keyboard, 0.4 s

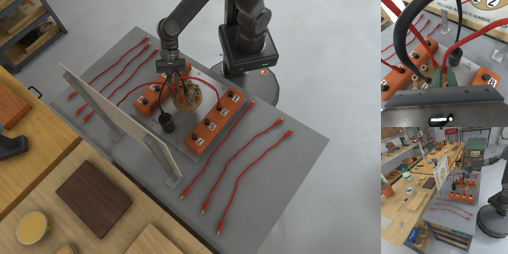R -145 829 546, 1 71 -71, -100 0 -1, 13. Base. Camera 981, -9 90 42, 100 10 0

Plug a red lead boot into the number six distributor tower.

> d1 f8 s1 x12
